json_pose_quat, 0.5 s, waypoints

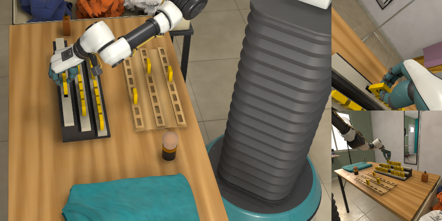R 539 -567 143, -19 -19 -96, 67 -75 1, 6, tips 15 36 124, 24 57 125, 7 57 125, -10 42 56, -22 41 51. Base. Camera 1541 267 1322, -64 -30 -71, -48 87 6
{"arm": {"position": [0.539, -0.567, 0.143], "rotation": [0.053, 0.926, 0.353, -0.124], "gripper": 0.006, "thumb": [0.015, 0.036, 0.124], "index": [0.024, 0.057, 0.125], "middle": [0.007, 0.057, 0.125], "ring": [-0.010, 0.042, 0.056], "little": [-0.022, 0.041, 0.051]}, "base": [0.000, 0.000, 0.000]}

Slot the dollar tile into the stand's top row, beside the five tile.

{"arm": {"position": [0.539, -0.566, 0.141], "rotation": [0.054, 0.926, 0.353, -0.125], "gripper": 0.000, "thumb": [0.017, 0.048, 0.120], "index": [0.023, 0.052, 0.123], "middle": [0.006, 0.051, 0.123], "ring": [-0.010, 0.041, 0.057], "little": [-0.021, 0.040, 0.052]}}
